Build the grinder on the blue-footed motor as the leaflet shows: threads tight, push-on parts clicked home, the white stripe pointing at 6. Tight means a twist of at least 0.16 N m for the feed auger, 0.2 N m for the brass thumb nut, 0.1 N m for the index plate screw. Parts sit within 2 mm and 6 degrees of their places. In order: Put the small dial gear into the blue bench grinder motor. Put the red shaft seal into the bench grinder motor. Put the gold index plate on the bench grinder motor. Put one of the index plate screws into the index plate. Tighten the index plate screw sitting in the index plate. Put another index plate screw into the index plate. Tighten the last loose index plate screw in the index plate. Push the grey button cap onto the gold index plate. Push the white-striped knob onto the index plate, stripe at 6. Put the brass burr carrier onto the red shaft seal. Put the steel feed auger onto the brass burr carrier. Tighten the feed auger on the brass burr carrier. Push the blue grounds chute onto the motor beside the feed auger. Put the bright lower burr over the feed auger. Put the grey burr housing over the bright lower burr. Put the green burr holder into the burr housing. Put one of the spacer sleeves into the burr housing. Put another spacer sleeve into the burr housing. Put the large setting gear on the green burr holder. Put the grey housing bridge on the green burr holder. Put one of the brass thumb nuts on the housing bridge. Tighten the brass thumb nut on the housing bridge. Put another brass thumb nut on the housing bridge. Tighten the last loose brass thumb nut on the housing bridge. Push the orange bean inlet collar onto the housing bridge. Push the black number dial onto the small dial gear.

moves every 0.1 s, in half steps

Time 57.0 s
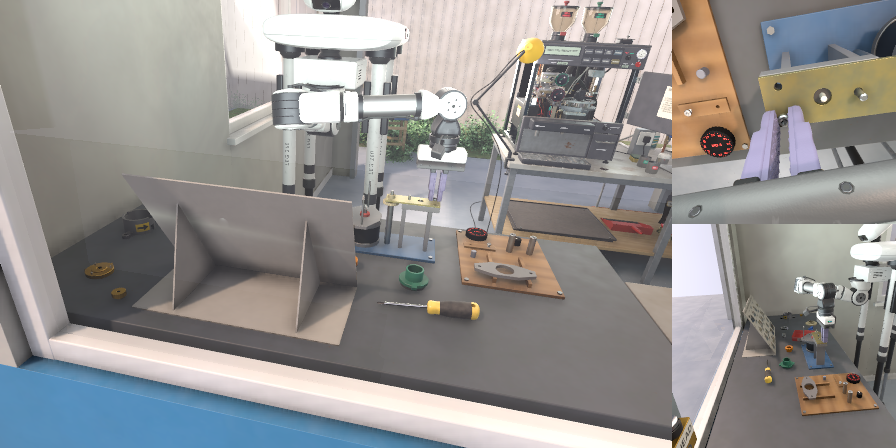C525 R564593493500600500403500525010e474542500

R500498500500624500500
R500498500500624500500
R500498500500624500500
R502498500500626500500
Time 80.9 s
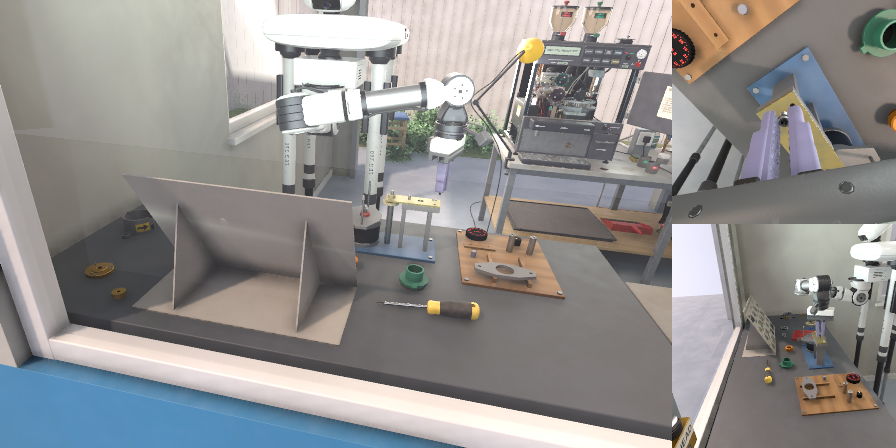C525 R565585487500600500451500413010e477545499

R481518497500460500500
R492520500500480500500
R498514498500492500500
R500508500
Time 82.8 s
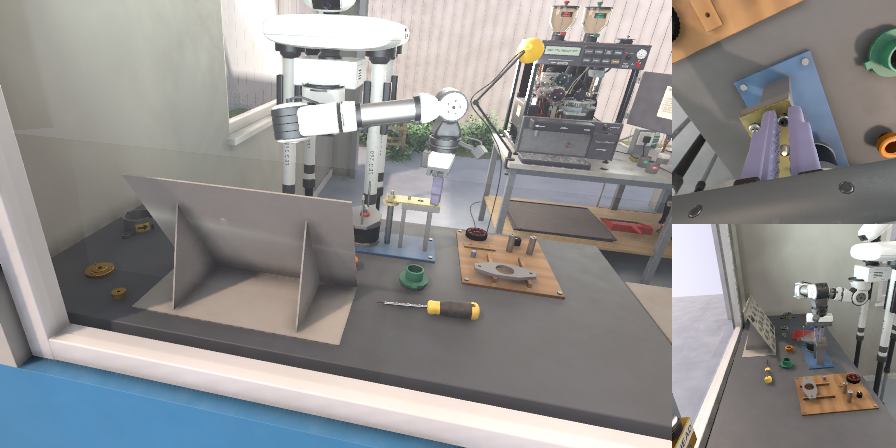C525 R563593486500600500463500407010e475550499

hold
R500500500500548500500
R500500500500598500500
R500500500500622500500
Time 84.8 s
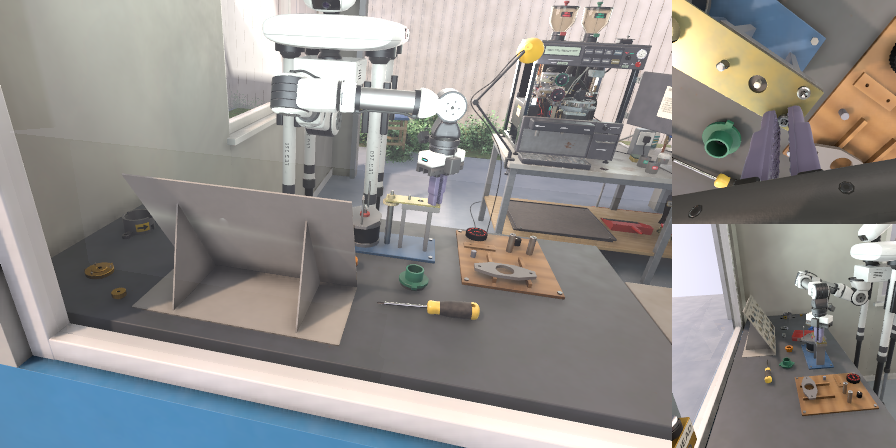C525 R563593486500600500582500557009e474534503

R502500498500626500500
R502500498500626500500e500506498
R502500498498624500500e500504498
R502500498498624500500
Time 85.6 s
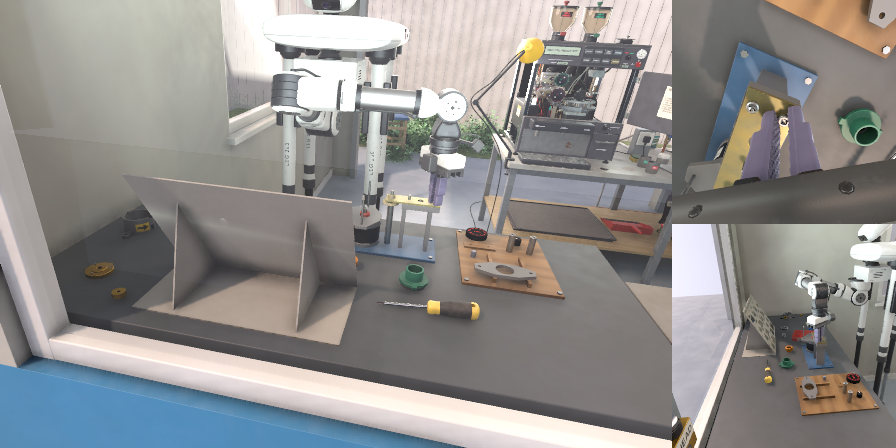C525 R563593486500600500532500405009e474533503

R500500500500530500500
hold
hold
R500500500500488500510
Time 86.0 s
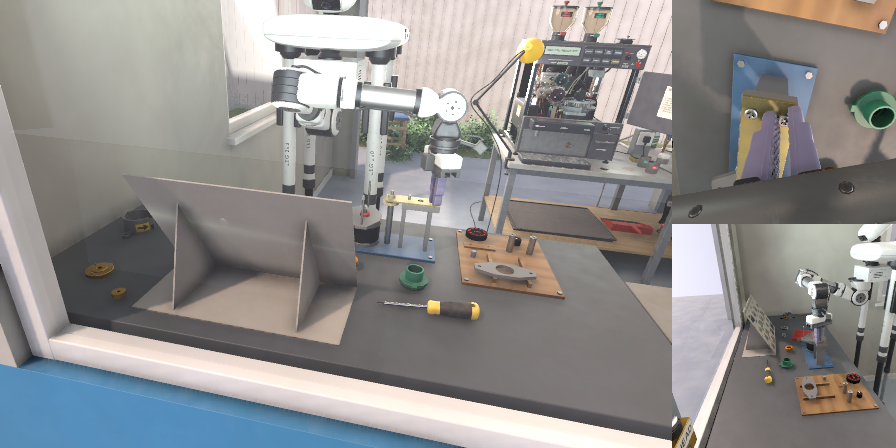C525 R563593486500600500519500402009e474532504

R500500500500472500506
R500500500500434500500
R500500500500400500500
R500500500500382500500e498536488
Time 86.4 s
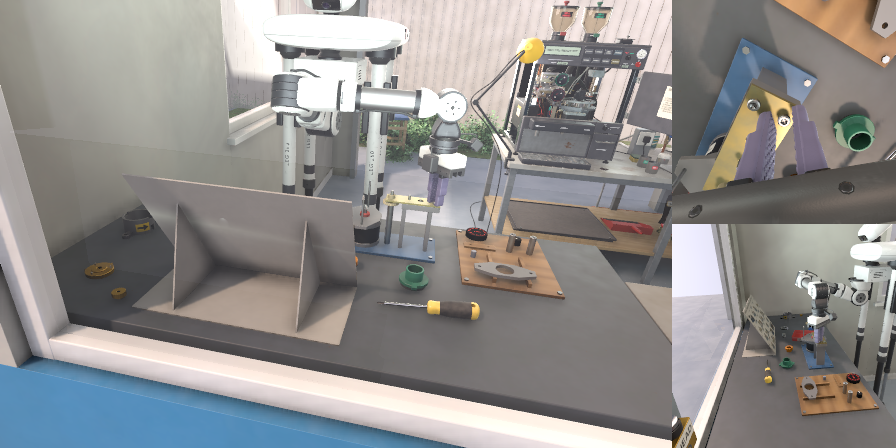C525 R563593486500600500557500418015e474535503

R502500498500378500500
R500500500500376500500
R500500500498376500500
R500500500498378500500
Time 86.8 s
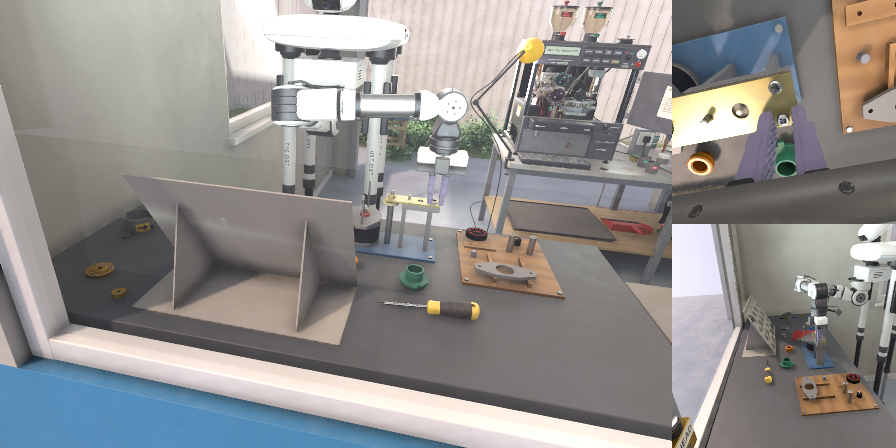C525 R563593486500600500600500491015e474541501

R500502500500378500500
R500500500500376500500
R500500500500376500500e503528493
R500500500500378500500
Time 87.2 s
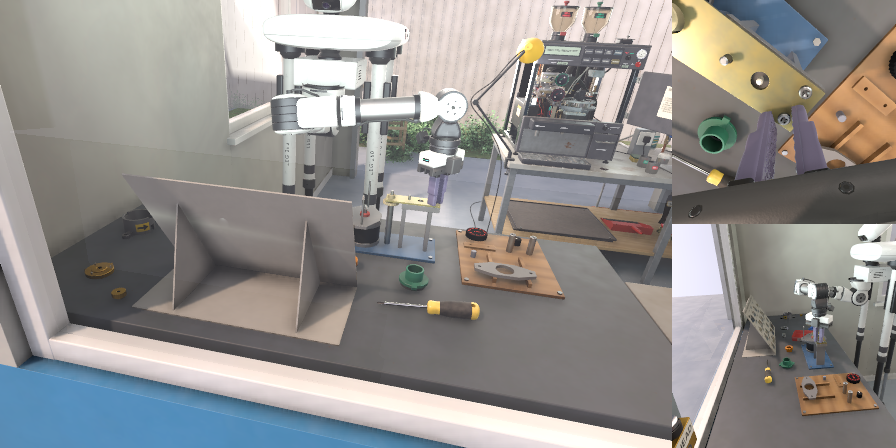C525 R563593486500600500579500562015e474546500

R500502500500378500500
R500500500500376500500
R500500502500376500500e500498500
R500500500500378500500e498488502
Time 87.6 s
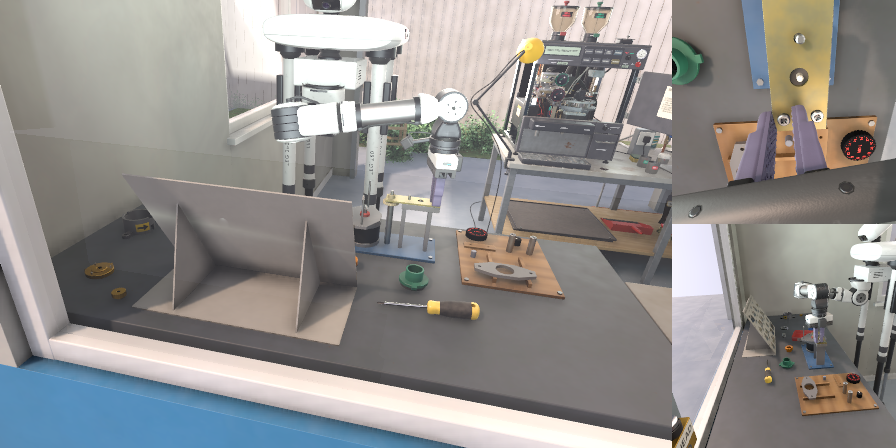C525 R563593486500600500493500600015e474549499

R500500500500378500500
R500500500500376500500
R500500500500376500500e500500500
R500500500500378500500e498488502
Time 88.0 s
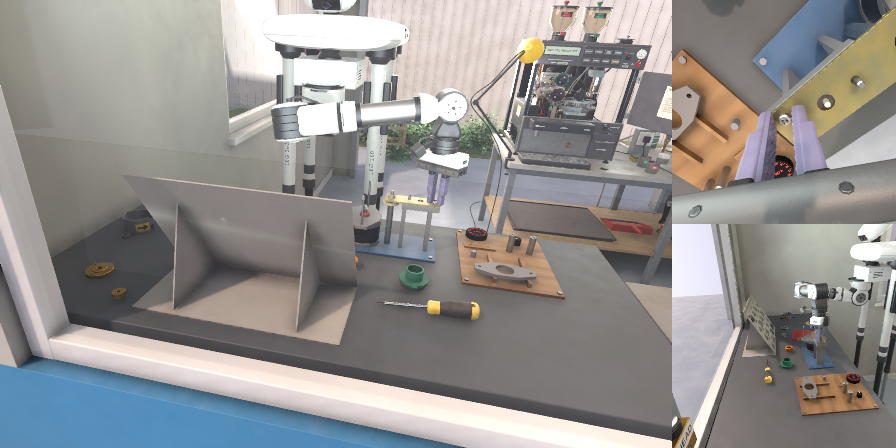C525 R563593486500600500419500559015e475549499

R500500500500378500500
R500500500500376500500
R500500500500376500500e502512498
R500500500500378500500e498488502
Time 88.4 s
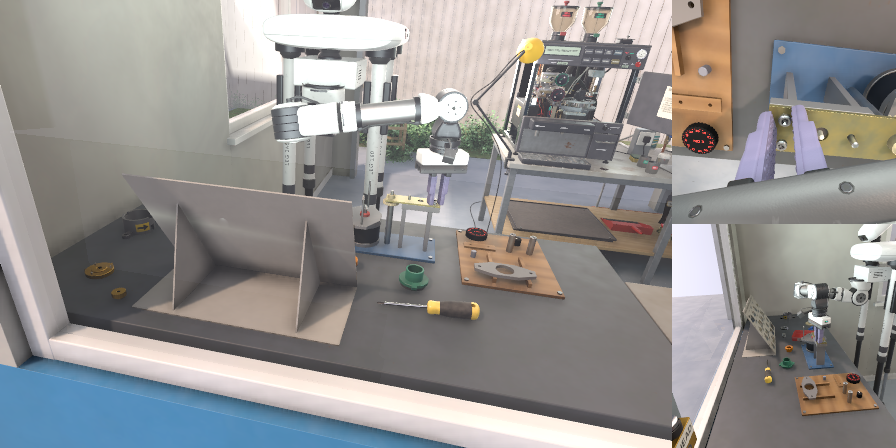C525 R563593486500600500403500476015e475550499

R500500500500378500485
R498500500500378500500
R500500500500384500500
R500500500500424500500
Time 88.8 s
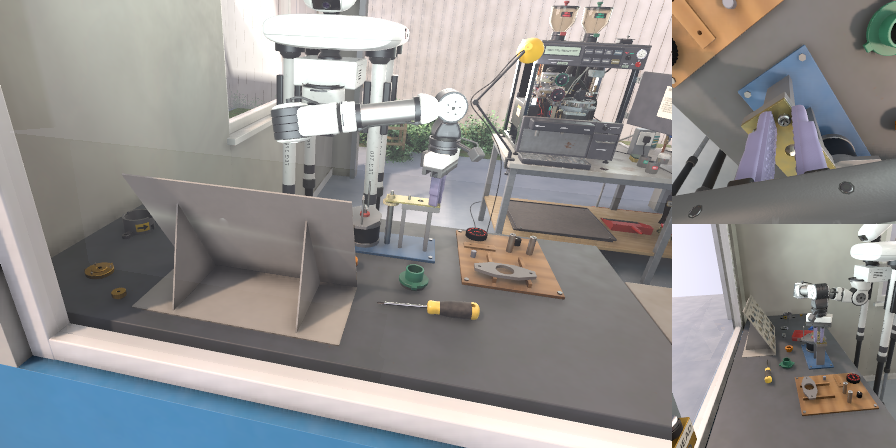C525 R563593486500600500453500412015e475550499

hold
hold
R500500500500500500500
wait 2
R500500500500550500500
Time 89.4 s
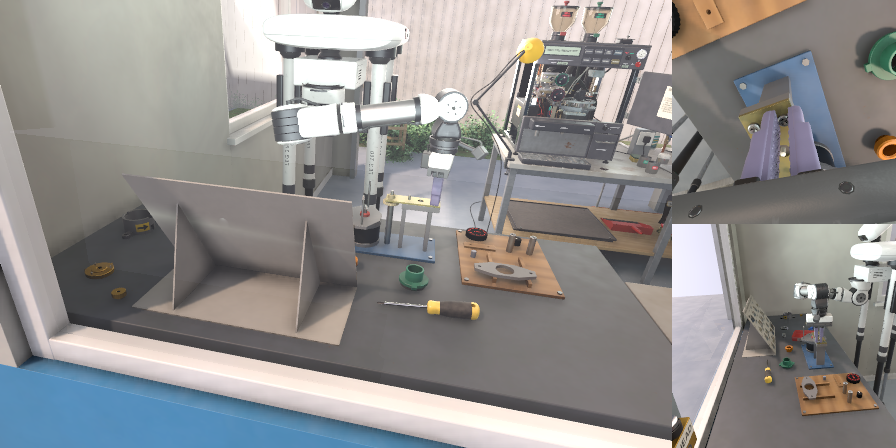C525 R563593486500600500466500406010e475551499

R500500500500598500500
R500500500500624500500
R500500500500624500500
R500500500500624500500
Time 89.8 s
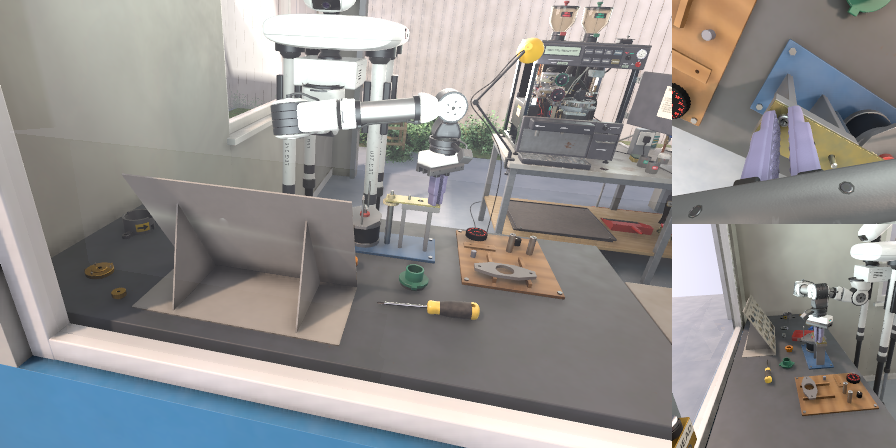C525 R563593486500600500410500456010e474547499

R502500500500624500500
R502500500500626500500
R502500500500626500500
R502500500500626500500
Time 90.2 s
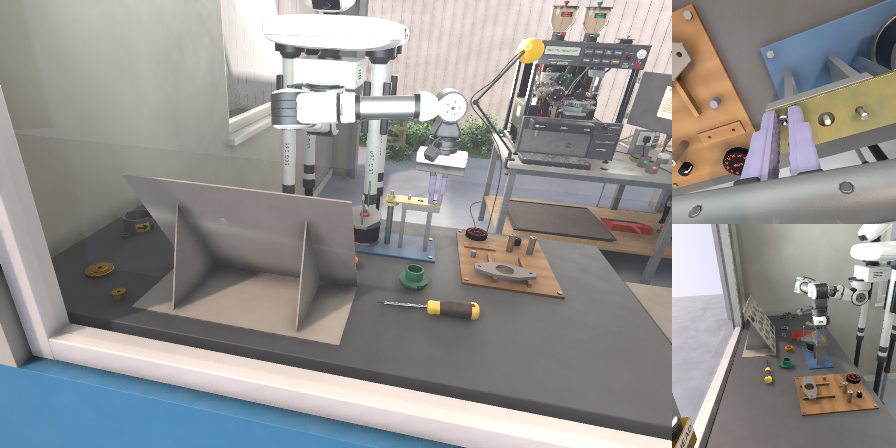C525 R563593486500600500409500541010e474542501

R502500500500626500500
R502500500500626500500
R502500500500624500500
R502500500500624500500
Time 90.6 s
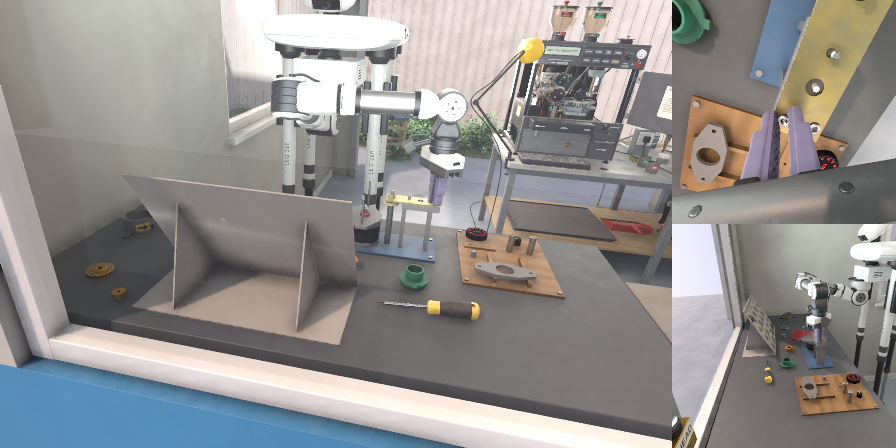C525 R563593486500600500474500597010e474536502

R502500500500626500500e500494502
R502500500500626498500
R502500500500626498500e500506498
R502500500500626500500e500506498
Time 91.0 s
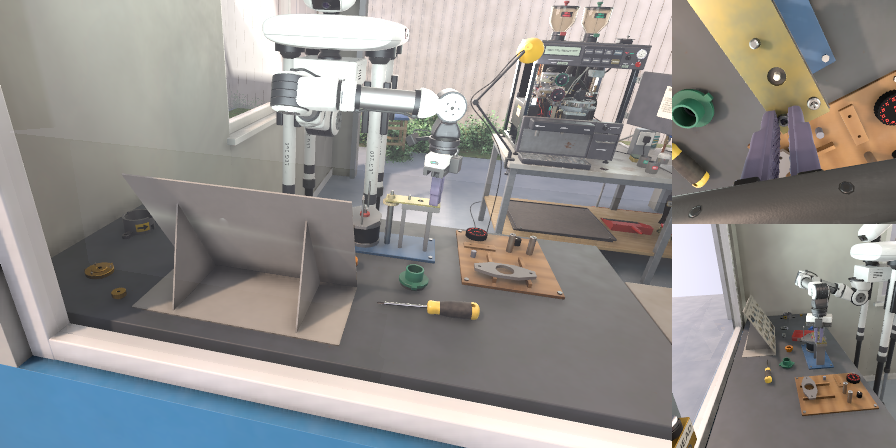C525 R563593486500600500559500581010e474534503

R502500500500624500500
R502500500500624500500e500504498
R502500500500626500500
R502500500500626500500e500502500
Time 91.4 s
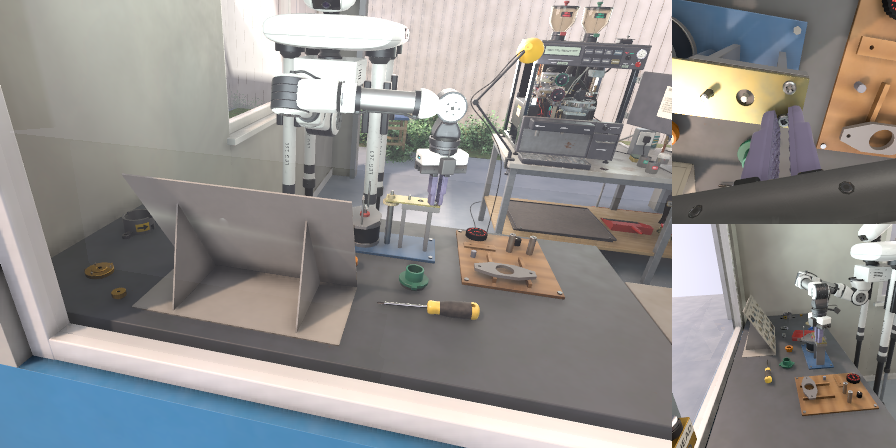C525 R563593486500600500600500506010e474534503

R502500500500626500500e500506498
R502500500500626500500
R502498500500626500500
R502498500500624500500
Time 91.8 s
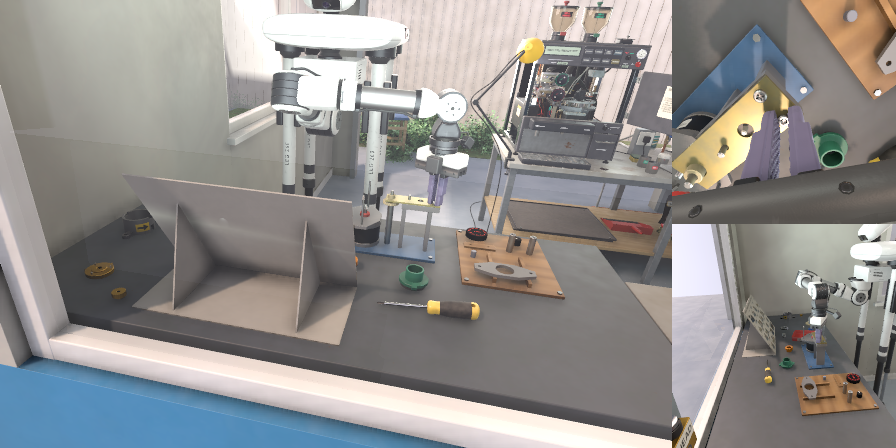C525 R563593486500600500575500434010e474532503

R502498500500616500500e502470512
R502498500500576500500
R502498500500532500500
hold
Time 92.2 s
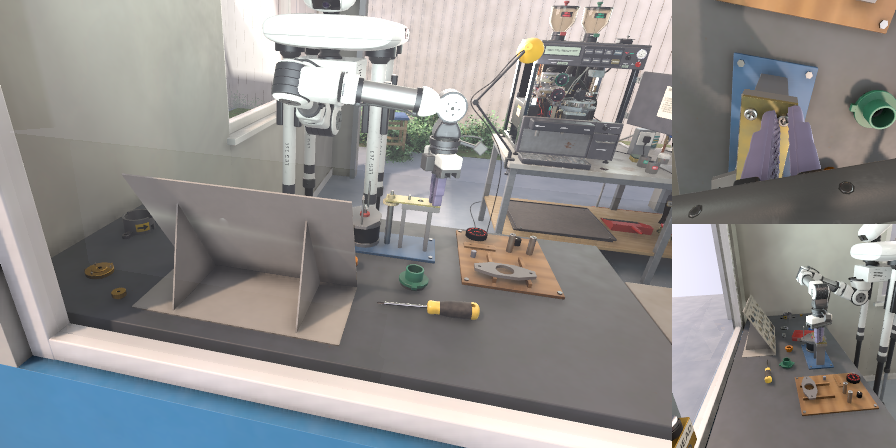C525 R563593486499600500518500402010e475528505

hold
R502498500500488498510
R502498500500470498506
R502498500500432500500
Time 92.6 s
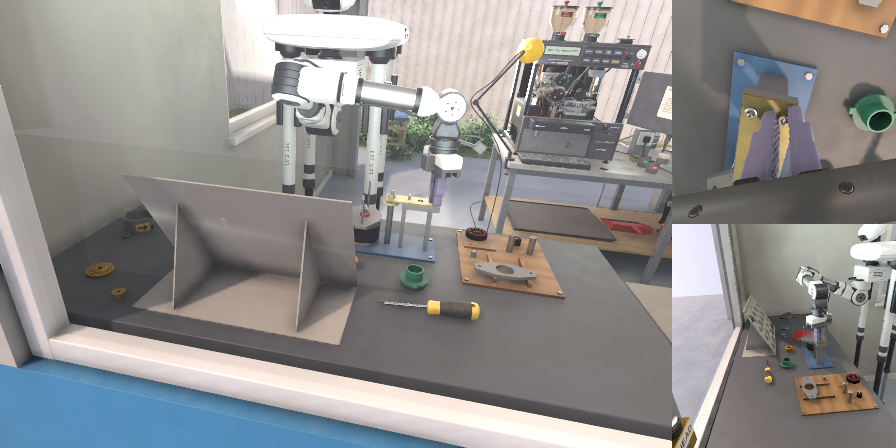C525 R563593486500600500523500403010e474529505

R500500500500398500500
R500502500500380500500
R498502498500378500500
R500500500500378500500
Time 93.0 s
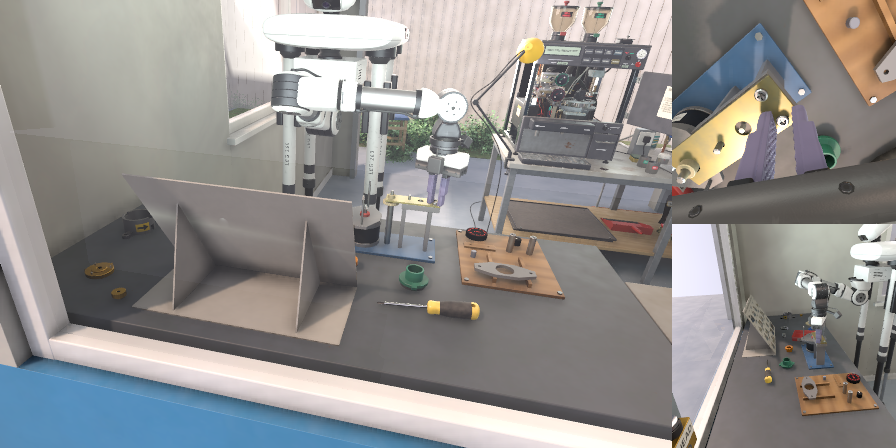C525 R563593486500600500580500440016e474535503

R500500500500376500500e498534490
R500500500500376500500
R500500500498378498500
R500500500498378500500
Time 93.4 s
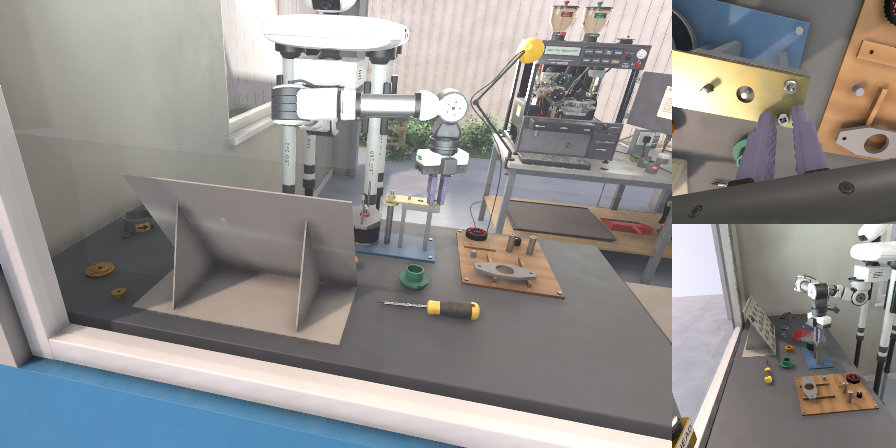C525 R563593486500600500594500533016e474541501

R500500500500376500500
R500500500500376500500
R500502500500378500500e503528493
R500500500500378500500
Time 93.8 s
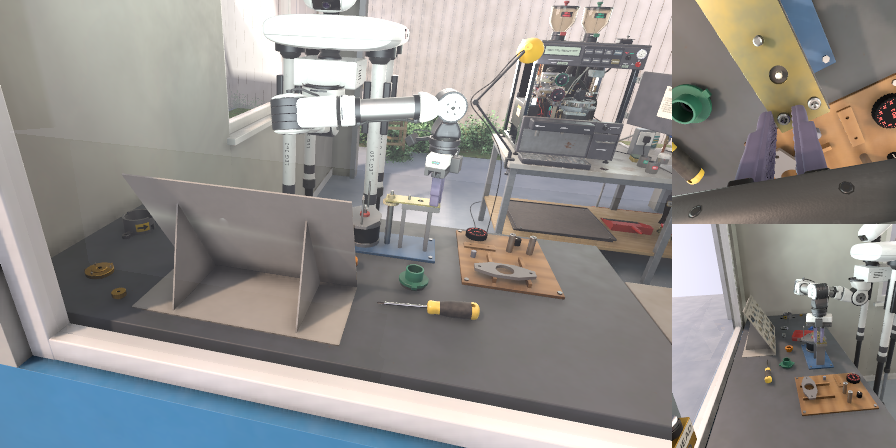C525 R563593486500600500536500593016e474546500

R500500500500378500500
R500500500500378500500
R500502502500376500500e502502500
R500500500500376500500e500490502
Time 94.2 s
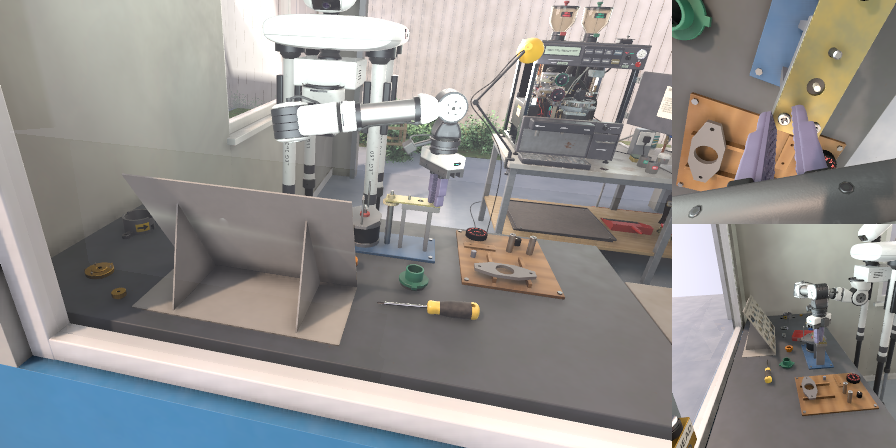C525 R563593486500600500452500588016e475549499

R498500500500378500500
R500500500500378500500
R500500500500376500500e502510498
R500500500500376500500e498488502
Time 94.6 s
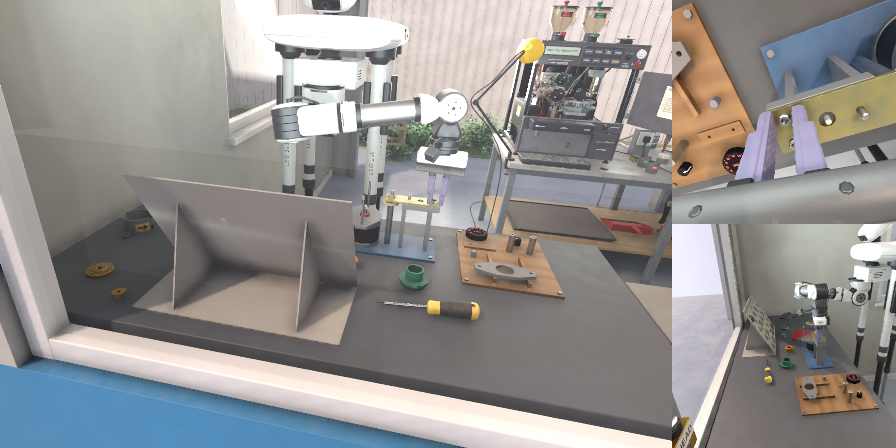C525 R563593486500600500405500531016e475550499

R500500500500378500500
R500500500500378500500
R500500500500378500484
R500500500500376500500
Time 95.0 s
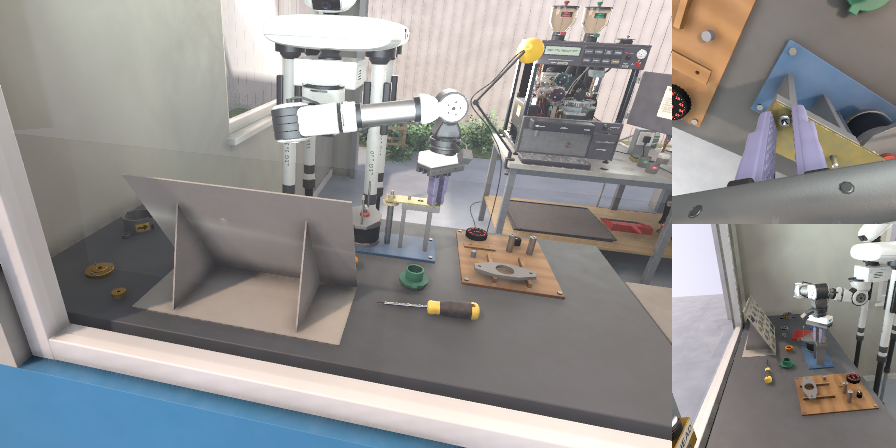C525 R563593486500600500421500439016e475550499

R500500500500384500500
R500500500500426500500
R500500500500470500500
hold
